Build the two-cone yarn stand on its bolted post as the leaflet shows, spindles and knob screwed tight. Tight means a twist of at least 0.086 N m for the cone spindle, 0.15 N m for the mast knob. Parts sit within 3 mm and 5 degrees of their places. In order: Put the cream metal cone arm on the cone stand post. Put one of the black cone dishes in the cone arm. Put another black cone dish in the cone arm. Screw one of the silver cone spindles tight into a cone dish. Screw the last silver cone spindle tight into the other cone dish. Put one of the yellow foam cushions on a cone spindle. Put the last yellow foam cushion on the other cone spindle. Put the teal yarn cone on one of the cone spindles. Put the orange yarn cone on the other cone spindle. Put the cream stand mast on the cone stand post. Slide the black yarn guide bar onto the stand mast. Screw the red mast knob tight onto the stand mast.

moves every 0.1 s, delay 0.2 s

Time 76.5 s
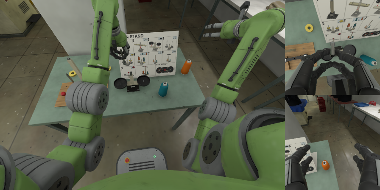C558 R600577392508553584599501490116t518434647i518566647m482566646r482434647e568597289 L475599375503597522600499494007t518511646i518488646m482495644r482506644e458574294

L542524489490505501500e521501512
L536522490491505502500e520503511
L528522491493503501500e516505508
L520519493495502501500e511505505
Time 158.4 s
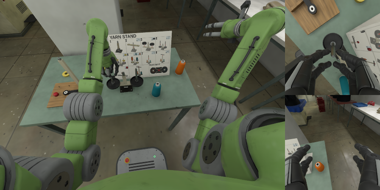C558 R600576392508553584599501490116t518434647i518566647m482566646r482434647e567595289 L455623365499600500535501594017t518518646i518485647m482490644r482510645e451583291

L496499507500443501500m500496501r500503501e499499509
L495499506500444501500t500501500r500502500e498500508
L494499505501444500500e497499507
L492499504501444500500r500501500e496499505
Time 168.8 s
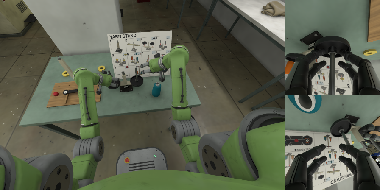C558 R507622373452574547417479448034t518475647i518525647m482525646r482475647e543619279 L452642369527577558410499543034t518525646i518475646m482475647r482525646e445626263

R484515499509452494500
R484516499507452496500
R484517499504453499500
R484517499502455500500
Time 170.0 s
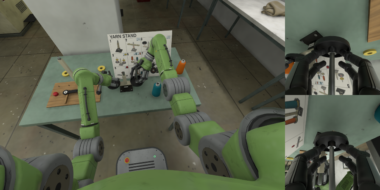C558 R490641369449576460561500421034t518475647i518525647m482525646r482475647e536597317 L453642369527577558410499543034t518525646i518475646m482475647r482525646e445626262

R500501498500497500500
R499501498500497500500e498494504
hold
hold
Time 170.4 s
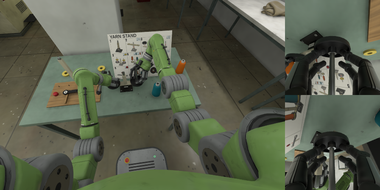C558 R489642369453577456567500426034t518475647i518525647m482525646r482475647e533595320 L452642369527577558410500543034t518525646i518475646m482475647r482525646e445626262

hold
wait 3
L501499500
hold
L501499499
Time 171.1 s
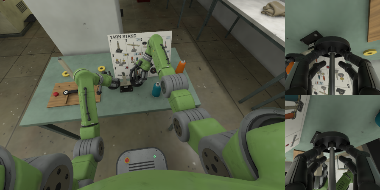C558 R489643369453577456568500426034t518475647i518525646m482525646r482475647e533595320 L452642369527577558410500543034t518525646i518475646m482475647r482525646e445627262

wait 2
R501499500t500503500i500498500m500498500r500503500 Lt500498500i500502500m500503500r500498500
R501498500500500501500t500505500i500495500m500495500r500505500 L500498499500499500500t500496500i500505500m500505500r500495500
Rt500505500r500505500 Lm500505500
R500499499t500505500i500495500m500495500r500505500 L501499499t500496500i500505500m500505500r500495500
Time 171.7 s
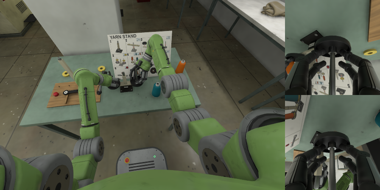C558 R489643369453577456568500426032t518477647i518524646m482524646r482477647e533594320 L453642369527577558410500543032t518524646i518476646m482476647r482524646e445626262

Rt500505500i500495500m500495500r500505500 Lt500496500i500505500m500505500r500495500
Rt500505500i500495500m500495500r500505500 Lt500496500i500505500m500505500r500495500
Rt500505500i500495500m500495500r500505500 Lt500496500i500505500m500505500r500495500
Rt500500499i500500499m500495500r500505500 Lt500501500i500500499m500505500r500495500
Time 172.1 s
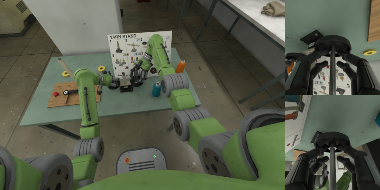C558 R489642369452576456568500426020t518482647i518519647m482519646r482482647e533594320 L453642369527577558409500542022t518519646i518481646m482482647r482519646e445626262

Rt500499499i500500499m500495500r500505500 Li500499500m500505500r500495500
Rm500495500r500505500 Lm500505500r500495500
Rm500495500r500505500 Lm500505500r500495500
Rm500495500r500505500 Lm500505500r500495500
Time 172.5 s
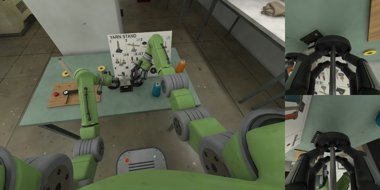C558 R489643369452576456568500426020t518483646i518519646m482512647r482489647e533594320 L453642369527577558409500542022t518519646i518482647m482488647r482512647e445626262

Rm500495500r500505500 Lm500505500r500495500
Rt500503499i500495499m500495498r500505498 Lt500497499i500506498m500505498r500495498
Rt500512495i500482493m500483491r500517490 Lt500487495i500520492m500518490r500483491
Rt500520491i500471486m500473483r500528482 Lt500496501i500501500m500503500r500497500
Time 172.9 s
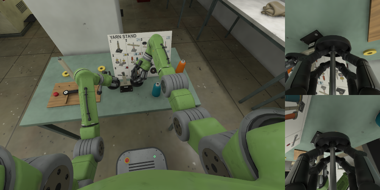C558 R489642369452576456568500426020t518483646i518519646m482507647r482493647e533594320 L453642369527577558409500542022t518519646i518482647m482493647r482507647e445626262

Rt500522489i500469483m500470480r500530480 Lt500494498i500510496m500511495r500489495
Rt500522489 Lt500486494i500523489m500523487r500477487
Lt500479489i500534482m500533478r500468478
R501500498 L500500499i500533482
R501501498 L500501498t500479490r500468479
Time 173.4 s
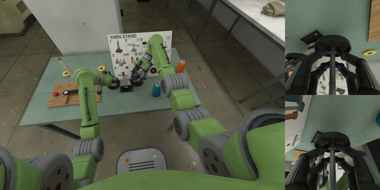C558 R489643369452576456568500426015t518485645i518516645m482505645r482495645e533594320 L453642369527577558409500542016t518516646i518484646m482495646r482505646e445626262

R501501498 L499502498
R501502498 L499503498
hold
hold
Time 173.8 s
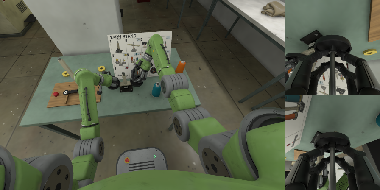C558 R489643369452576457568501426015t518485645i518515645m482505645r482495645e533595320 L453642369527576559409500542015t518515645i518485646m482495646r482505646e445627262

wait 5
R501503498 L500504498
R501505498 L500505498
R501506498 L499507499
R501507498 L499508499
hold
hold
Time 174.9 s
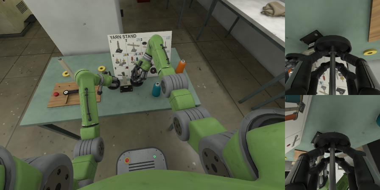C558 R489643370452577457567501426014t518485645i518515645m482505645r482495645e533595322 L453643370527576559409499542015t518515645i518485646m482495646r482505646e445627263

R501504498 L499505499
R501501498 L499502499
R501499498i500471486 L499500498
R501498498 L499498498500501500500
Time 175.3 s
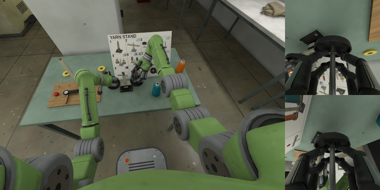C558 R489643370452577457567501426014t518485645i518515645m482505645r482495645e533595322 L453643370527576559409499542015t518515645i518485645m482495646r482505646e445627263

R501498498500505500500 L499498498500506500500
R500498498500512500500 L499499498500513500500
R500499498500521500500 L500499498500522500500
R500499499500529500500 L500499497500529500500
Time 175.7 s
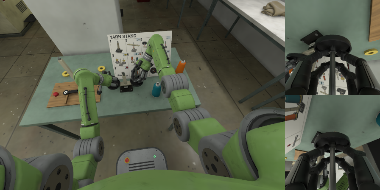C558 R489643369450576459563500423015t518485645i518515645m482505645r482495645e535597317 L453642369531576557412500548015t518515645i518485646m482495646r482505646e444626264

R500499499500533500500 L499499497500533500500
R501499499500534500500 L499499497500535500500
R501499500500532501500 L499499498500533501500
R500499500500528501500 L500499498500529501500t500482492i499529485m500529482r500471483
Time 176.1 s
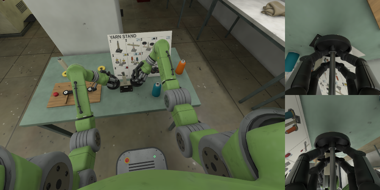C558 R488643370439577480531500405015t518485645i518515645m482505645r482495645e538608307 L454642368549576542435500576015t518515645i518485646m482495646r482505646e440622271

R500499500500521500500 L500499498500522500500t500481491i499531483m500531480r500469481
R499499499500514501500 L500499498500515500500t499480490i499533482m500532479r500468479
R497499499500508501500i499470485 L500499499500508500500
R497499499500504500500 L501499499500504500500
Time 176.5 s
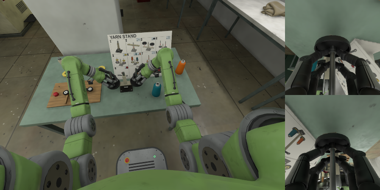C558 R489643371436577506491501400013t518486645i518515645m482505645r482495645e540617294 L454642367562576519471500596015t519515645i518485646m482495646r482505646e435615283

hold
hold
R500499499500500500500
L500499498
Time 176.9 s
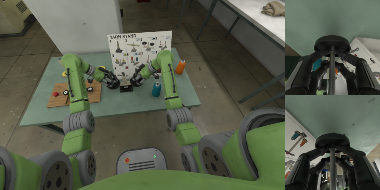C558 R489642371437577512482500402013t518486645i518515645m482505645r482495645e540619291 L454642367563576514478500598015t519515645i518484647m482495646r482505646e435613286

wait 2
R500499499500500500500
hold
Lm500531479r500469479
Rm500472481r500528481 Lt499481491i500534480
Ri500471485m500473481 Lm500529479r500471479
Rr500527481
Rm500474482r500526481 Lr500472479
Rm500475482r500525481 Lm500528479r500473480
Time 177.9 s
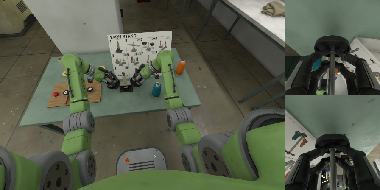C558 R490642371437577512482500402013t518486645i518515645m482505644r482496644e540619291 L454642367563576514478500598015t519515645i518484647m482496645r482505645e435613286

Rr500524482 Lm500527480
R500499499500499500500t500512495i500483493m500488492r500512492 Lt499489496i500520491m500513491r500487491
R498500499500497501500t500501500i500498500m500504501r500496501 L501499499500499500500t500499499i500502499m500496500r500504500
R497500499501497501500t500499500i500501500m500507501r500493501 L501499499500497500500t500501500i500499500m500493501r500507501
R497499499501498501500t500499500i500501500m500508501r500493501 Lt500501500i500499500m500492502r500508502
Rt500499500i500502500m500505501 Lt500501500i500499500m500495501r500505501
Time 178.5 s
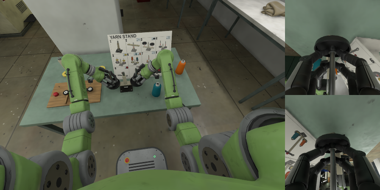C558 R490643371437577510484500401014t518485646i518515645m482506643r482494643e540618292 L454642367563576515477500597017t519516645i518484647m482494644r482506644e435613285

Rt500498500i500502500 Lt500502500i500498500
Rt500492500i500508500m500511501r500489501 Lt500509501i500492500m500490501r500510501
Rt500489500i500510500m500513501r500486502 Lt499511501m500486501r500513501
Rt500492501i500507501 Lt499507501i500495500
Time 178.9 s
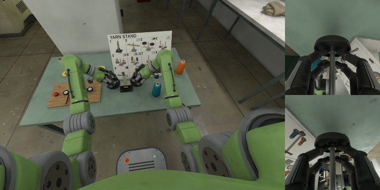C558 R489643371436576510486501401021t518481646i518519646m482514645r482487644e540618292 L454642367563576516476500597022t519519645i518481647m482487645r482514645e435614285

Rt500499501i500502501m500506501 Lt499501500
Ri500499501m500502501 Lt500497500
Ri500498500
hold
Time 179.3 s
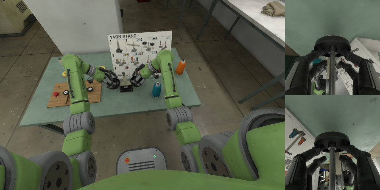C558 R489643371436576510486501401038t518473647i518527647m482525646r482475646e540618292 L454642367563576516476500597037t518528646i518475647m482474646r482525646e435614285

R501497499t500506500i500495500m500496500r500504500e500493501 L500497499t500497500i500506499m500504500r500497500e500494500
R500491499499500500500i500495500 L500491499500500501500t500496500
R500486500t500506500i500495500m500495500r500504500 L500486499t500496500m500504500r500496500
R500485499t500506500i500495500m500495500r500504500 L501485498t500496500i500505500m500504500r500496500
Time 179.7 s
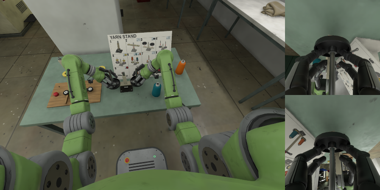C558 R489643371436576509486500401032t518476647i518524647m482525647r482475646e540618292 L454643367563576516476500597033t518524646i518476647m482474646r482526646e435614285

R500485500t500506500i500495500m500495500r500504500 L501484499t500496500m500504500r500496500
R501488499t500506500i500495500m500495500r500504500 L500488499t500496500i500504500m500504500r500496500
R501491499t500506500i500495500m500495500r500504500 L500491499t500496500i500504500m500504500r500496500
R500495499t500506500i500495500m500495500r500504500 L500495499t500496500i500504500m500504500r500496500
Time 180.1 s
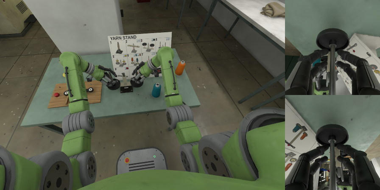C558 R489638371436577509486500401018t518484647i518518647m482519647r482480646e540616294 L454638367562577516475500597021t518519646i518482646m482480646r482521646e435611285

Rt500506499i500495500m500495500r500504500 Lt500496500i500504500m500504500r500496500
Rt500501499i500499499m500495500r500504500 Lt500496500i500504500m500504500r500496500
Rm500495500r500504500 Lt500501500i500505500m500504500r500496500
Rm500495500r500504500 Lt500501500i500499500m500504500r500496500
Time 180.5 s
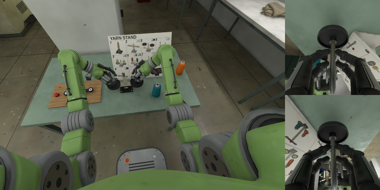C558 R489636371436577509486500401009t518490648i518515648m482514647r482484646e540615294 L454636367562577516476500597011t518514646i518487646m482484646r482516646e435610286

Rm500495500r500504501 Li500499500m500504501r500496501
Ri500499500m500495500r500504500 Lm500504501r500496501
Rr500505500 Lm500505500r500495500
Rr500506500 Lm500506500r500494500
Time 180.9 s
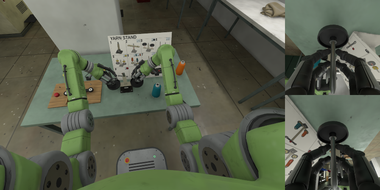C558 R489636371436576509486500401010t518489647i518515647m482508647r482489647e540615294 L454636367562577516476500597012t518515647i518487647m482489647r482512646e435610286

Rt500508496i500488495m500489494r500511495 Lt500495498i500507497m500507497r500494497
Rt500517492i500476488m500477486r500522487 Lt500486494i500520491m500518490r500482490
Rt500524487i500467481m500468478r500531479 Lt500478489i500531483m500529481r500472481
Rr500530480 Lt500477488i500533481m500531479r500469480
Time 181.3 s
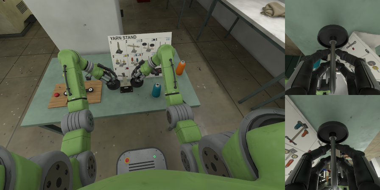C558 R489636371436576509486500401008t518490646i518514646m482505646r482494647e540615294 L454636367562577516476500597009t518513646i518488646m482494647r482506646e435610286

Rt500522488 Li500532481m500530480r500470481
hold
L500498499
L499498498
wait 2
R501501499 L499500499
R501503499 L499503499
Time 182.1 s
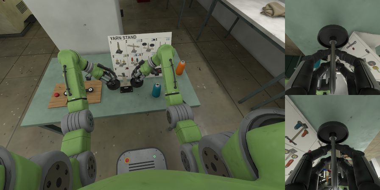C558 R488636371436576509486500401006t518492646i518514646m482504646r482494646e540615294 L454636367562577516476500597006t518512646i518490646m482495645r482505645e435610285

R501505499 L499505499
R501508499 L499508498
R501509499 L499510499
R500510499499501499500 L499512499
